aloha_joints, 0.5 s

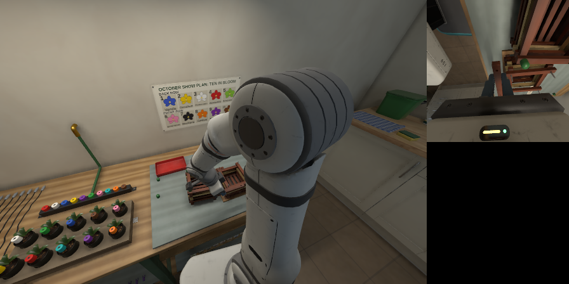R joints -20 5 142 -36 45 -49, 358 11 157, 5 -42 -90, 99 13 0, 15. Torso joints 502. Camera 7 131 726, 77 -17 -62, -22 -98 0
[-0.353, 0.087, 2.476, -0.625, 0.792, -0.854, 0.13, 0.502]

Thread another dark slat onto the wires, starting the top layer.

[-0.123, 0.110, 2.436, -0.719, 0.725, -1.010, 0.00, 0.502]
